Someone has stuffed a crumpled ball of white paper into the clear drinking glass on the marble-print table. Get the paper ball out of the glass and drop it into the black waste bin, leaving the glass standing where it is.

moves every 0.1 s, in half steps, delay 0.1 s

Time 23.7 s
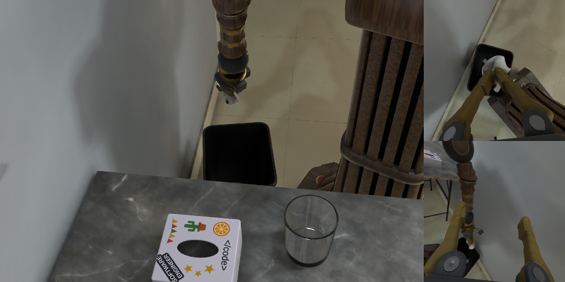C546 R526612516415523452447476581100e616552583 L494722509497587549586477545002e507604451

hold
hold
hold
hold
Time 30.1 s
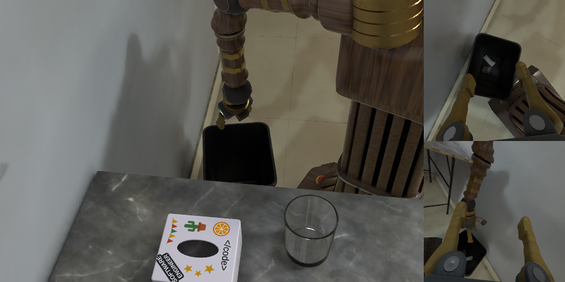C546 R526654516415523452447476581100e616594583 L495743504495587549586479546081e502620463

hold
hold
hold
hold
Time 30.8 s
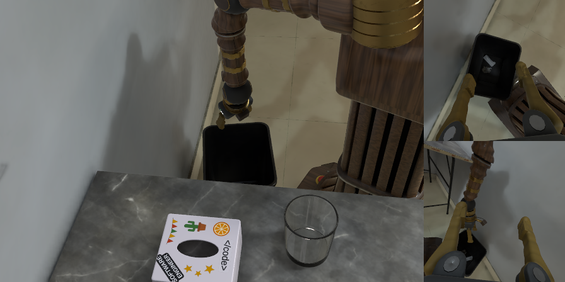C546 R526654516415523452447476581100e616594583 L495743504495587549586479546081e502620463

L506498499
done
